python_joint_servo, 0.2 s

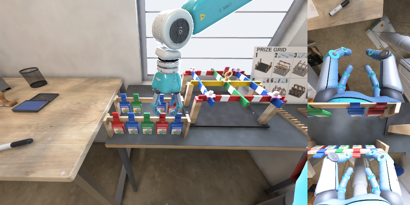R joints 73 57 -94 118 -105 66 67, 364 -224 903, -1 0 -100, -98 -20 1, 47, tips 0 -30 123, 30 0 123, 0 30 123, -30 0 123. L joints 84 78 -78 126 -81 82 -22, 366 283 1082, 0 0 -100, 6 -100 0, 48, tips 0 31 123, 31 0 123, 0 -31 123, -31 0 123. Torso joints 533. Base. Head -32 38. Camera 149 -46 1139, 67 -42 -62, -53 -85 0
right.servo_j([1.275, 1.003, -1.646, 2.056, -1.834, 1.149, 1.163])
right.gripper.move(0.047)
right.move_thumb(0.000, -0.030, 0.123)
right.move_index(0.030, 0.000, 0.123)
right.move_middle(0.000, 0.030, 0.123)
right.move_ring(-0.030, 0.000, 0.123)
left.servo_j([1.469, 1.367, -1.354, 2.200, -1.416, 1.428, -0.380])
left.gripper.move(0.048)
left.move_thumb(0.000, 0.031, 0.123)
left.move_index(0.031, 0.000, 0.123)
left.move_middle(0.000, -0.031, 0.123)
left.move_ring(-0.031, 0.000, 0.123)
torso.move(0.533)
base.move(0.000, 0.000, 0.000)
head.move(-0.557, 0.663)

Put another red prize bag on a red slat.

right.servo_j([1.260, 0.990, -1.647, 2.025, -1.835, 1.129, 1.134])
right.gripper.move(0.038)
right.move_thumb(0.000, -0.025, 0.123)
right.move_index(0.026, 0.000, 0.123)
right.move_middle(0.000, 0.027, 0.123)
right.move_ring(-0.026, 0.000, 0.123)
left.move_index(0.031, 0.000, 0.124)
